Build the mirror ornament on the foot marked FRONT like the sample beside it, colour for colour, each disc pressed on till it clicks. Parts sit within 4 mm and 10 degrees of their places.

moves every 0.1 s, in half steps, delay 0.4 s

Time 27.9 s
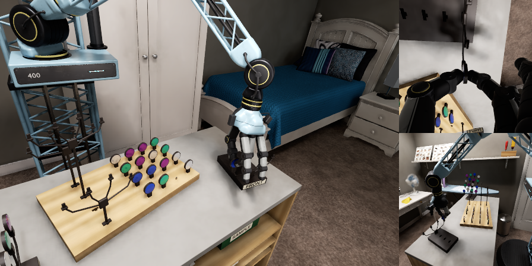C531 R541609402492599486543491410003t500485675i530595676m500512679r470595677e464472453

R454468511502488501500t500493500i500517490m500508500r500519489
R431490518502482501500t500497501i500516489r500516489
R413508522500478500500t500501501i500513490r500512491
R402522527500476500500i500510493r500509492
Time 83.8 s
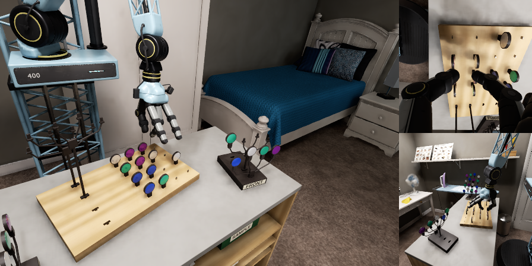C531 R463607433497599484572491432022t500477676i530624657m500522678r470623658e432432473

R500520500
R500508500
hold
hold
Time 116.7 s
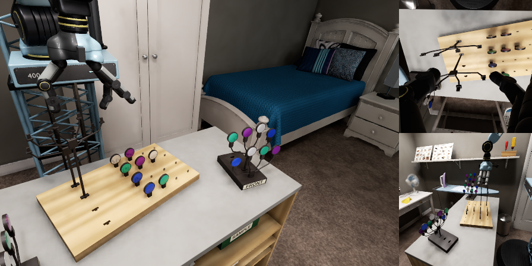C531 R427565390495600494580508560091t500442676i530621660m500556678r470625657e381413457

R496524499
R500512500499498502500
hold
hold
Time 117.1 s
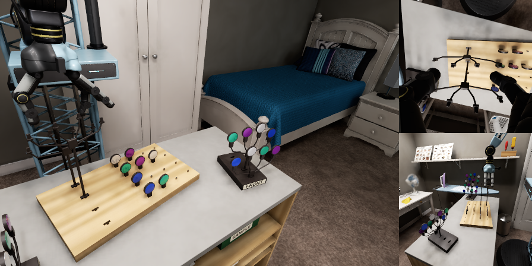C531 R415573387495600495568507573091t500441676i530624657m500556678r470625657e379413453

hold
R500516500t500503500m500497500e515504494
R500532500t500506500m500495500
R501540498t500509500
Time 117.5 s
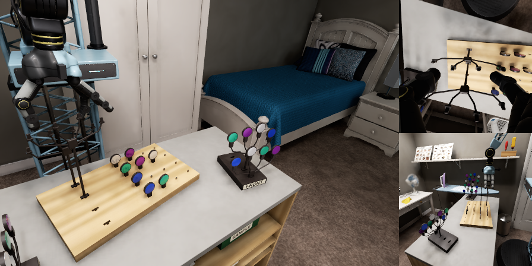C531 R415575387494600494567508574091t500441676i530624657m500556678r470625657e381414450

R498536499t500505500m500495500
R498526499t500505500m500495500
R500514500t500501500m500499500
R500506500t500508500i500497502m500489499r500497502
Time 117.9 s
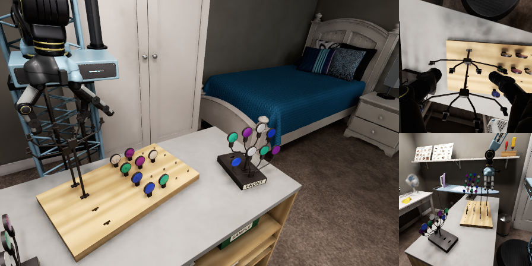C531 R415579387494600494567508574085t500445676i530624657m500553678r470625657e384415448

Rt500501500i500501500m500499500r500500499
R500500500t500505500i500500501m500493500r500499500
Rt500499500i500502499m500503500r500502498
Rt500501500m500499500
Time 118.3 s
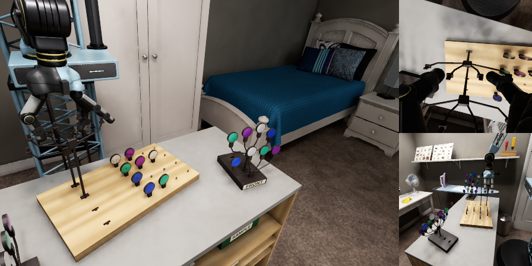C531 R415584386494600494567508574074t500450676i530624658m500547678r470624658e387418444

Rt500505500m500496500
Rr500501500
Rt500501500m500499500
Rt500507499i500498501m500488498r500497503
Rt500515497i500495504m500475494r500494505
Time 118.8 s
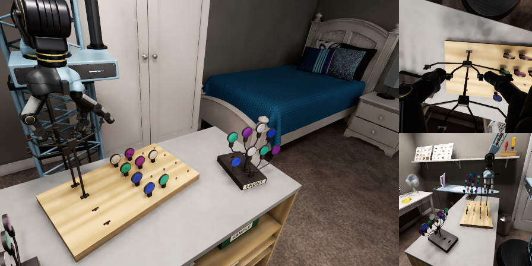C531 R415584386494600494567508574068t500453676i530625657m500545678r470624657e387418444

R500498500t500522495i500493506m500466491r500492507
R500492500t500522495i500492506m500468491r500492506
R500482500t500523495i500492506m500467491r500492506
R500464500i500492506r500492506
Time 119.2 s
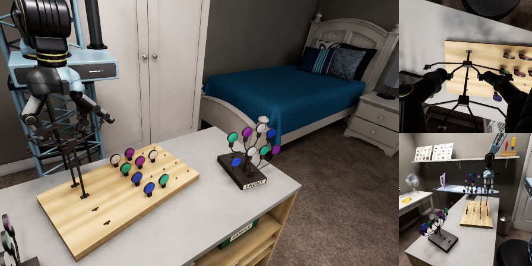C531 R415584386494600494567508574064t500455676i530623659m500542678r470623658e387418444

R500446500i500492505r500492505
R502428504500502500500i500492505m500466491r500492505
R509418512500504500500i500492505r500493505
R523426522500504500500i500492505r500492504
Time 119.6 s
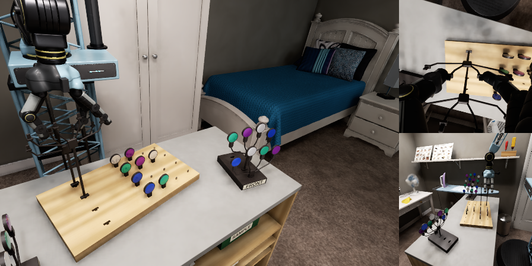C531 R415582387495600495567508574062t500456676i530614666m500541678r470614666e386417445

R539442534500504500500i500492504r500496502
R557466548500506500500i500495502r500500499
R571484558500506500500i500497501r500497501
R580498560502506501500i500497501
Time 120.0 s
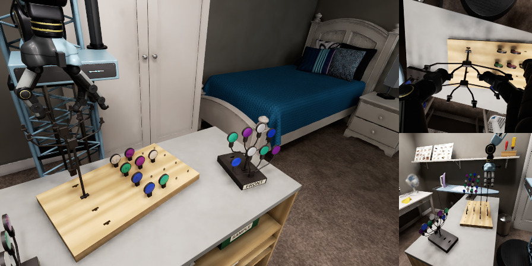C531 R416566388495600494568508573062t500456676i530604672m500541678r470605672e378413456

R586502555502506501500i500497501r500494503
R590504547500508500500
R594502541501508498500
R596502535501508498500
